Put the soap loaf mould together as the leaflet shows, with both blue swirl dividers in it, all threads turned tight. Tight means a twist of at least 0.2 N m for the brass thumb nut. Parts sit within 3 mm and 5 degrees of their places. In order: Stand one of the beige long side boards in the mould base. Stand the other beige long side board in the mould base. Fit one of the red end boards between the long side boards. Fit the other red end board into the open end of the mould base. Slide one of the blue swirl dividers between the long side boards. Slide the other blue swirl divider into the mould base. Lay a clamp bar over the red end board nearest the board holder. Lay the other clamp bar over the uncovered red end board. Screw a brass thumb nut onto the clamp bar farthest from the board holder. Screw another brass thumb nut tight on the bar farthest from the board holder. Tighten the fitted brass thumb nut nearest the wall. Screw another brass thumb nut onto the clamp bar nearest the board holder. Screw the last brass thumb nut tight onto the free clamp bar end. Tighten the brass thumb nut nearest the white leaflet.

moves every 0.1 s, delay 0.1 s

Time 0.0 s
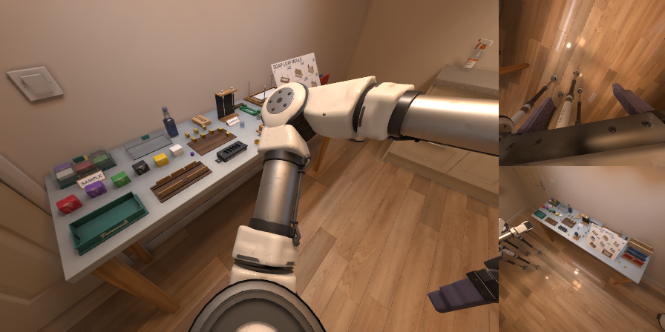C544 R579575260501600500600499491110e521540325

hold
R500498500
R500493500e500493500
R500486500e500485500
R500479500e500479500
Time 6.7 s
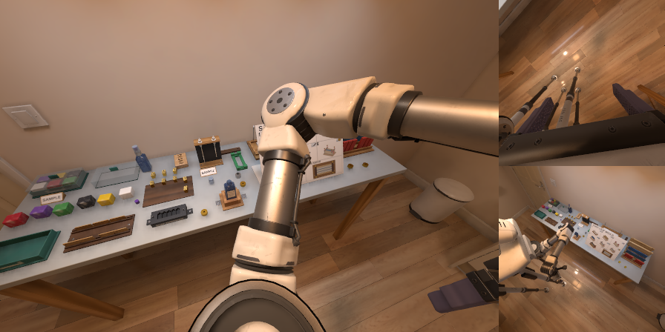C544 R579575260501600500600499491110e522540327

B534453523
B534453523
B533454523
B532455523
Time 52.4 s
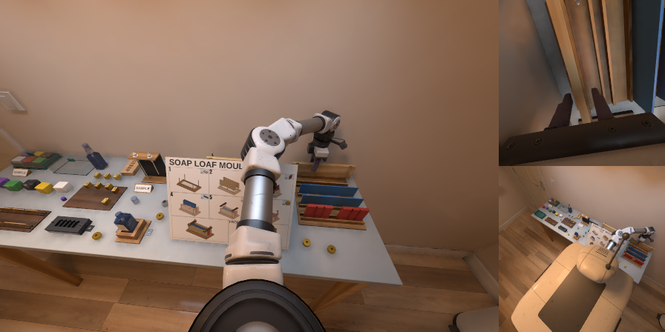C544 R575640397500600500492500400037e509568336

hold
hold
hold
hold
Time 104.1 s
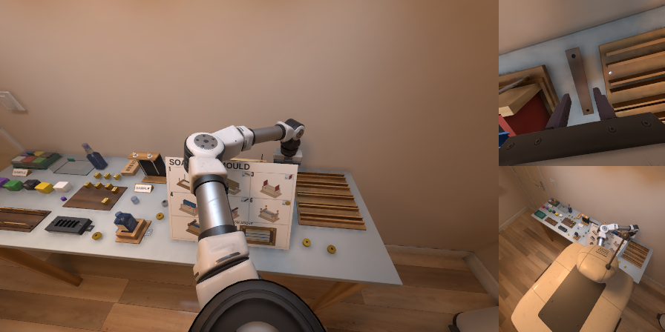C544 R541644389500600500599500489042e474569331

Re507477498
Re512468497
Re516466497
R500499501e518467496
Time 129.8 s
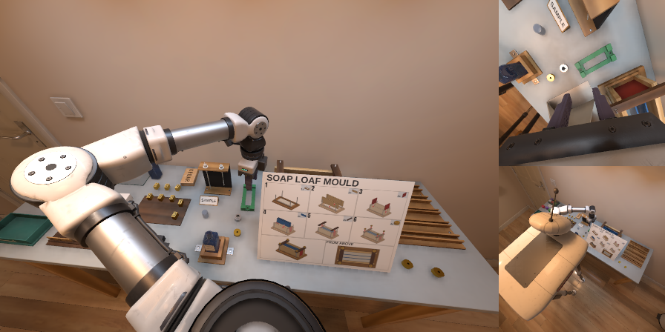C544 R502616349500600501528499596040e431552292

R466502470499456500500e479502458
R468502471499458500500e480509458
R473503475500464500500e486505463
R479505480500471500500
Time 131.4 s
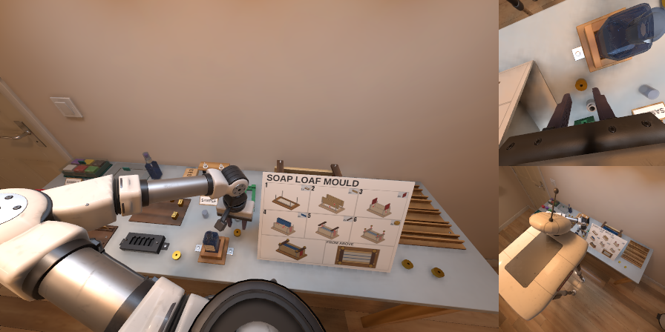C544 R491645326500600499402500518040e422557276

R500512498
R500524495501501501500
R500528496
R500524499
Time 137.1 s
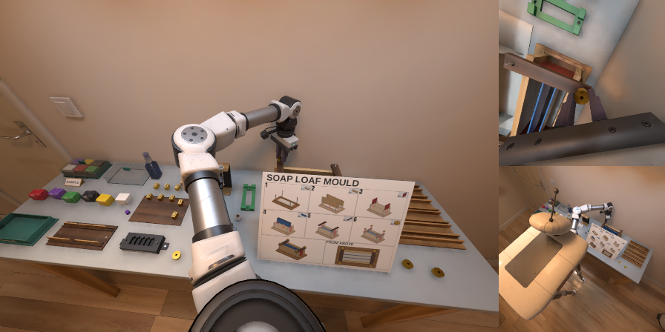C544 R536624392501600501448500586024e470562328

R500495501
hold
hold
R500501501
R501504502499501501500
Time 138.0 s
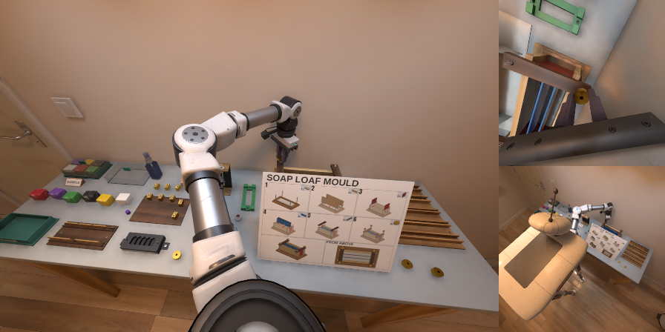C544 R536625393501600502449499586024e471562329

R500509501
R500508501497500500500
hold
hold
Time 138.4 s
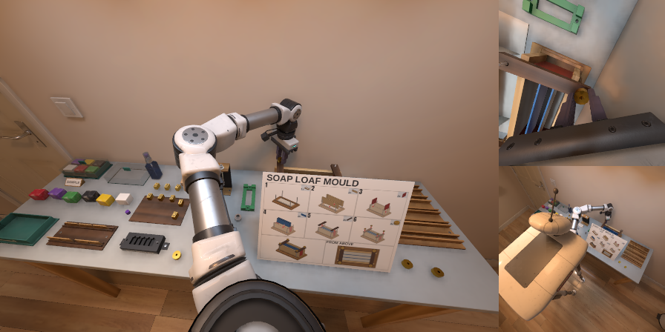C544 R536627393501600503449498586024e471563329

R500502501497522500500
R500501500497544500500
R500500501497556502500
R500500501498557503500
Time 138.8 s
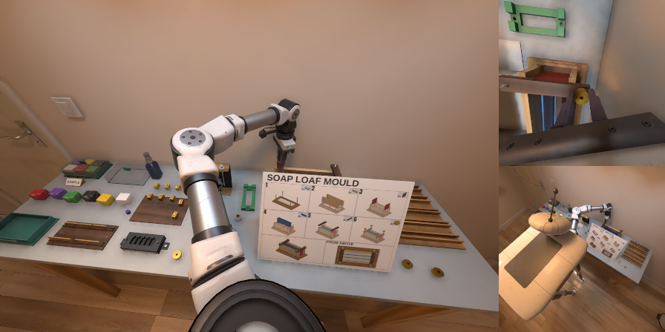C544 R536627393503600503475498597024e469564329

R500500501499556501500
R500499501500555499500
R501499502499557501500
R502499502500557501500
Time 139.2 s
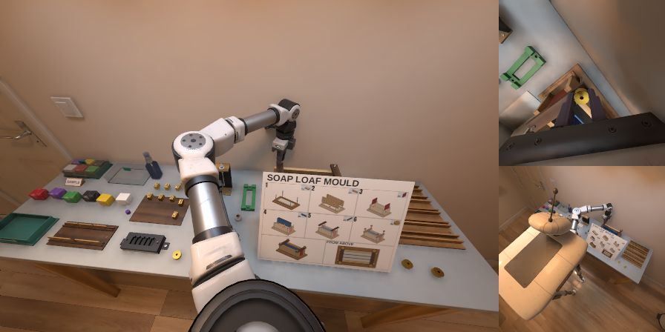C544 R536627393502600501551498586024e470567329

R502499501500556501500
R502499500500556500500
R502499500500556500500
R502499500500556499500
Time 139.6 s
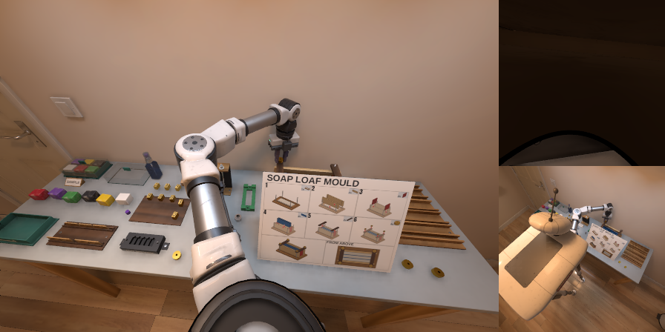C544 R535627393501600500599499513024e470569330

R503499500500555499500
R503499500500552499500
R503499500500534499500
hold
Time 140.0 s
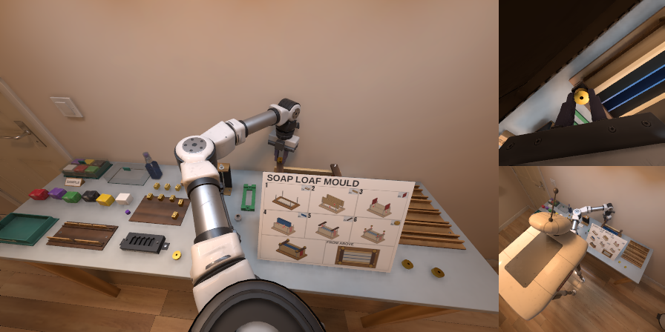C544 R535627393500600500582500443024e470570330

R504499500500503499500
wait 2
R504499500500500499510
R504499500500500499509
hold
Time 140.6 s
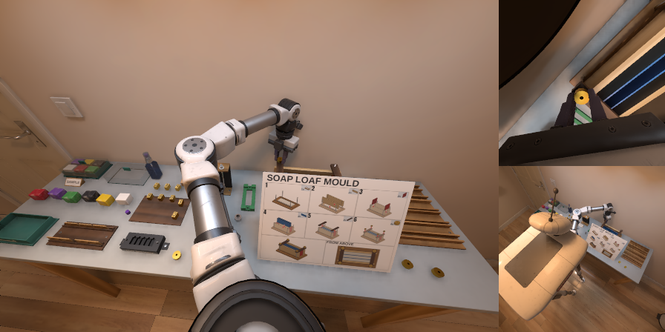C544 R535627393500600500579500439024e470571330

hold
hold
hold
R499500500500496500500
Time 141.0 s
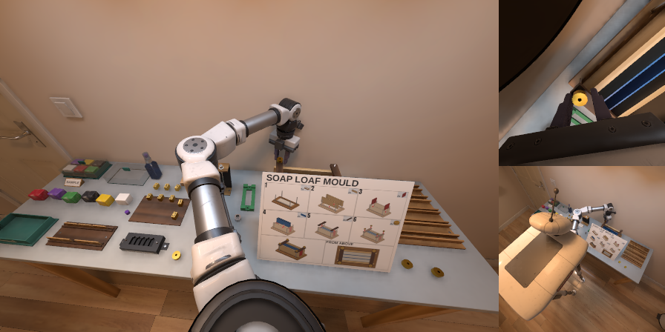C544 R536627393501600500579499439033e470571330

R499500500500478500500
R498500501501458500500
R498499501501448500500
R499499500500446500500
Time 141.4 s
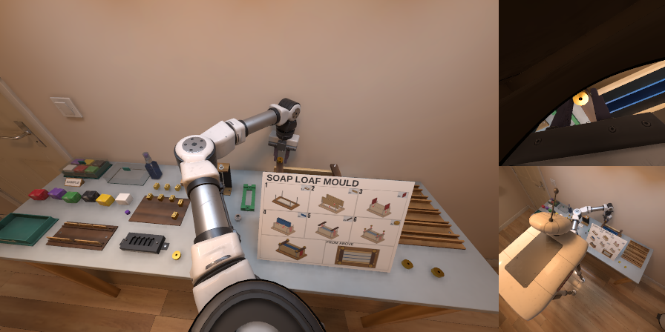C544 R535627393501600501597499474033e470570330

R500500500500446500500
R501500500500446500500
R500500500500445500500
R500500500500445500500
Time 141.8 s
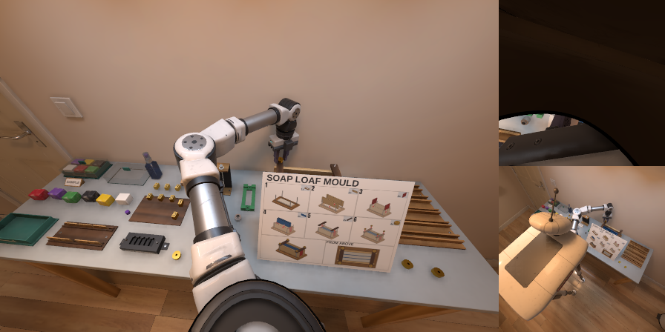C544 R535627393501600501591499541033e470568329

R500500500500446500500
R498500501500445500500
R497500503500444499500
R498501502499448499467
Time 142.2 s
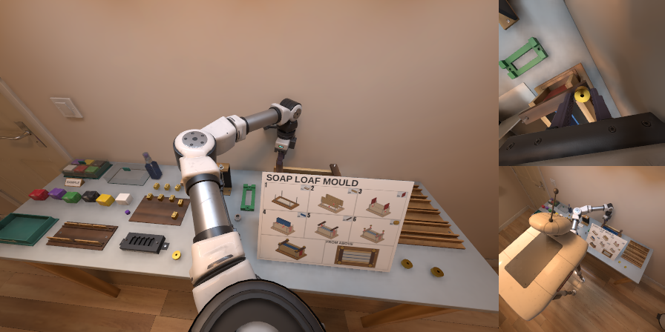C544 R535627393500600502526498596033e470566329

R500500500499467499500
R499500501500487500500
hold
R498500502499499500500
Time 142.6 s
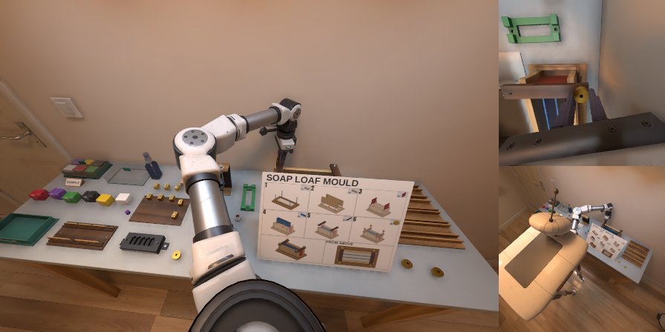C544 R536627393500600502488499599024e470565329

hold
R498500502499503500500
R498500502499521500500
R498500502500542500500
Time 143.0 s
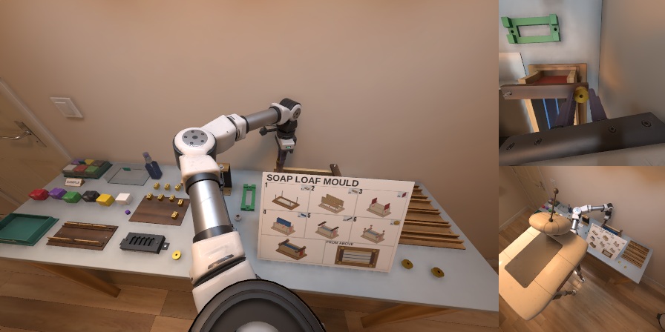C544 R536627393501600501492499600024e470565329

R498500502500553500500
R498500502500555501500
R498501503500556501500
R498501503500557501500
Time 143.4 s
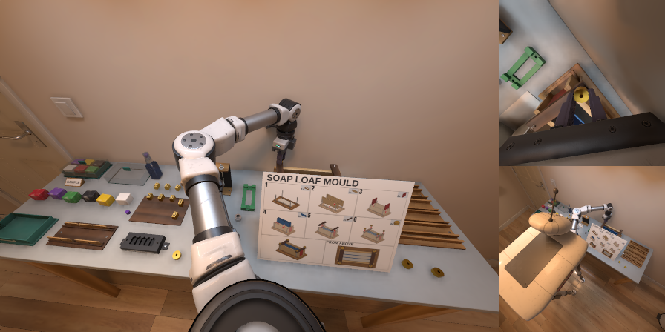C544 R536627392501600501560498580024e470567329

R499501503500556501500
R499501502501556500500
R500501502501556500500
R500501502501556500500
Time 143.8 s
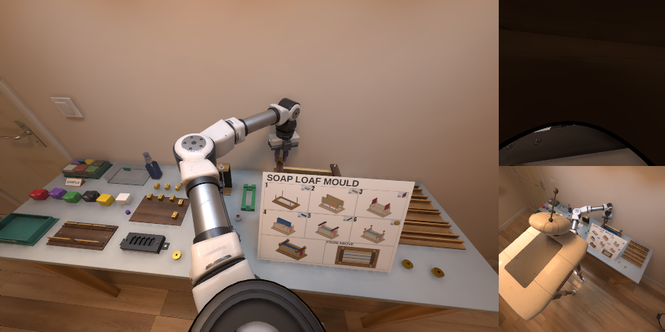C544 R535627393501600501599499514024e470569329

R501501502500556500500
R502501502501552500510
R502501501501534500509
R503501501501515500500
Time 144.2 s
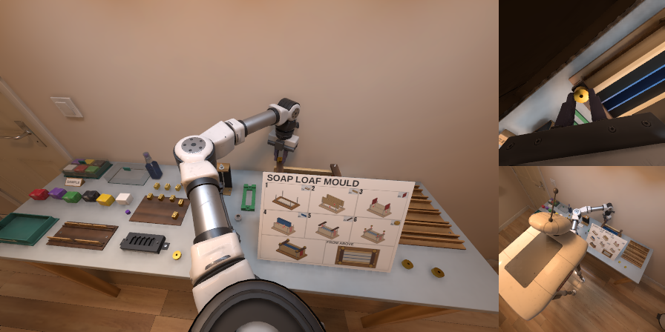C544 R535627393501600501583500444024e470570330

hold
R501500500500497500500
R499499500500478500500
R499500500500459500500
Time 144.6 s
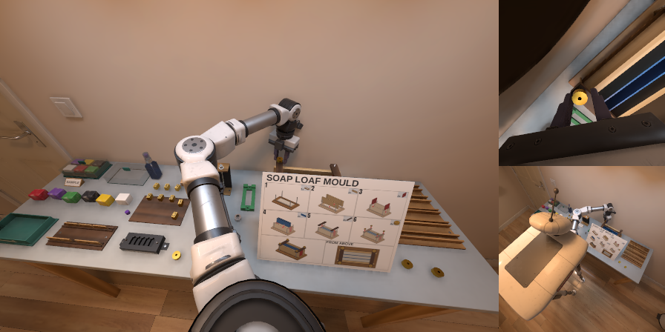C544 R535627393501600501582500443033e470570330

R500500500500448500500
R500500500500446500500
R500500500500446500500
R500500500500446500500
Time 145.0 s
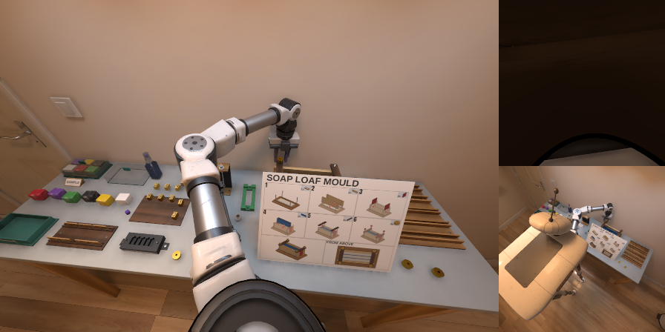C544 R535627393500600501600500503033e470569330

R500500500500445500500
R500500500501445500500
R500500500501446500500
R498500501500445500500
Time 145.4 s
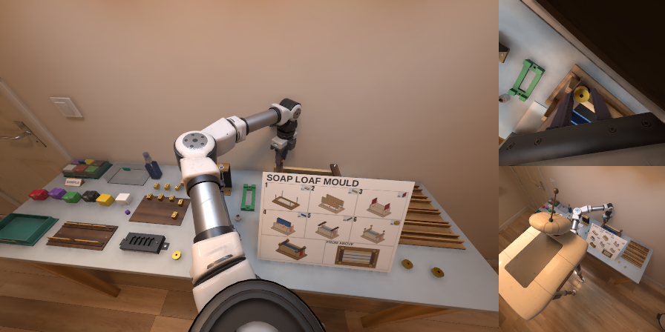C544 R536627393500600501561499579033e470567329

R497500503499444499500
R498500502499448499467
R500500500500467499500
hold
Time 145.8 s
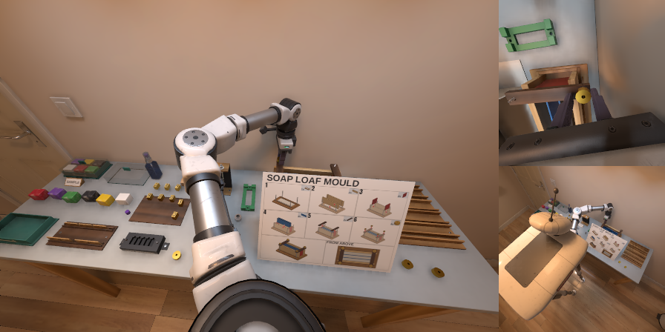C544 R536627393500600501493499600032e471565329

hold
R498500501499503500500
R498500501499521500500
R498500502499541500500
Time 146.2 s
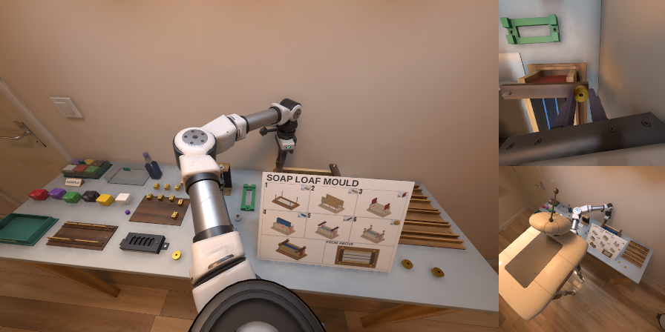C544 R536627393501600502489498599024e470564329

R498500502500553500500
R498500503500555500500
R498500502500557501500
R499500503500557502500
